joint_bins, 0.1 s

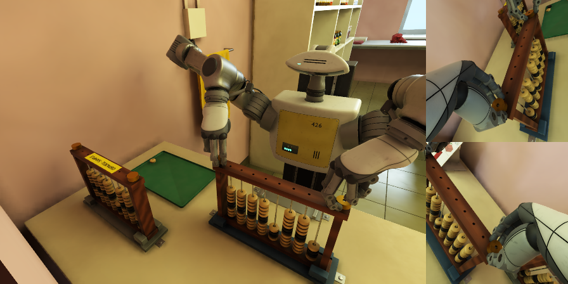R joints 134 74 -102 129 98 -56 60, 534 -118 241, -1 0 -100, 91 41 -1, 20, tips 16 33 134, 26 68 135, 7 70 135, -11 45 61. L joints 132 82 -103 123 117 -52 17, 537 182 241, 0 1 -100, -68 73 1, 20, tips 16 -32 134, 26 -68 135, 7 -69 135, -11 -46 60. Torso joints 495. Base. Camera 947 169 577, -69 -52 -49, -58 82 -6

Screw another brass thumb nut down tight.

135 117 124 127 129 107 171 13 128 128 128 128 128 128 128 128 128 128 128 128 114 122 144 110 154 109 76 12 128 128 128 128 128 128 128 128 128 128 128 128 128 128 128 128
